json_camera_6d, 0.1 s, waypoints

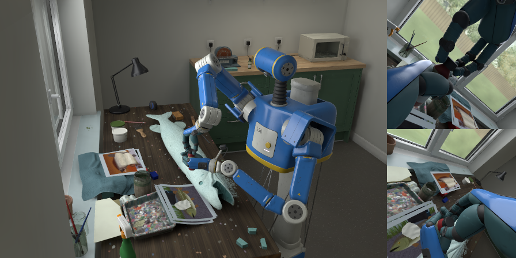R -11 95 1599, 0 91 41, -65 -31 69, 20, tips 15 27 124, 21 63 125, 4 63 125. L -40 118 1666, -58 -32 75, 82 -21 54, 0, tips 35 -76 95, 20 -37 77, 5 -34 71. Base. Camera 1072, 0 -91 -41
{"right": {"position": [-0.011, 0.095, 1.599], "rotation": [-0.762, 0.268, -0.590, -0.648, -0.315, 0.694], "gripper": 0.020, "thumb": [0.015, 0.027, 0.124], "index": [0.021, 0.063, 0.125], "middle": [0.004, 0.063, 0.125]}, "left": {"position": [-0.040, 0.118, 1.666], "rotation": [0.019, -0.922, -0.386, 0.815, -0.209, 0.540], "gripper": 0.000, "thumb": [0.035, -0.076, 0.095], "index": [0.020, -0.037, 0.077], "middle": [0.005, -0.034, 0.071]}, "base": [0.000, 0.000, 0.000]}

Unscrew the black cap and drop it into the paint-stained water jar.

{"right": {"position": [-0.011, 0.094, 1.600], "rotation": [-0.755, 0.269, -0.598, -0.656, -0.311, 0.688], "gripper": 0.005, "thumb": [0.015, 0.029, 0.124], "index": [0.021, 0.062, 0.125], "middle": [0.003, 0.062, 0.125]}, "left": {"position": [-0.040, 0.118, 1.666], "rotation": [0.015, -0.924, -0.382, 0.816, -0.209, 0.539], "gripper": 0.000, "thumb": [0.031, -0.090, 0.078], "index": [0.020, -0.035, 0.069], "middle": [0.005, -0.036, 0.068]}, "base": [0.000, 0.000, 0.000]}
